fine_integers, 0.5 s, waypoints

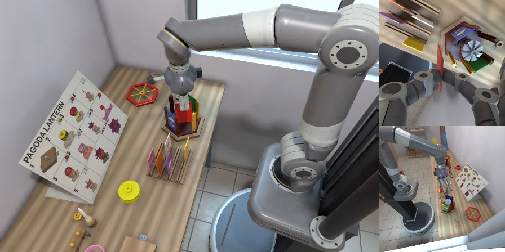R 471 -65 269, 3 -10 -99, 51 -85 10, 0, tips 0 -12 175, 30 101 175, 0 8 177, -30 95 176. Base. Camera 190 511 970, 25 -55 -79, -92 -38 -2
47070,-6548,26921,29270,8123,-2,0,0,-1228,17483,3034,10089,17461,0,809,17725,-3034,9515,17643,0,0,0

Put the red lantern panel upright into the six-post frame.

46937,-11551,27326,29985,-5280,-1115,0,0,-25,16933,3034,10743,16999,0,-1115,16780,-3034,9556,17623,-4,1,0
